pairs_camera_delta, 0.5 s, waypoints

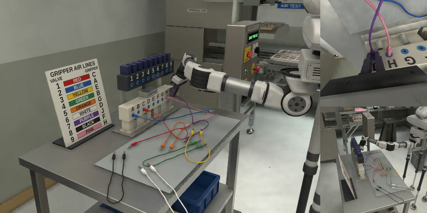R 74 -72 1713, -34 77 54, -54 31 -78, 11. Base. Camera 652, 0 -93 -35

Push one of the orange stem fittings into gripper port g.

position x=+0 y=+0 z=+0 rotation rx=+0.0 ry=+0.0 rz=+0.1 grip=+12 | base forward=+0 left=+0 turn_left=+0.0
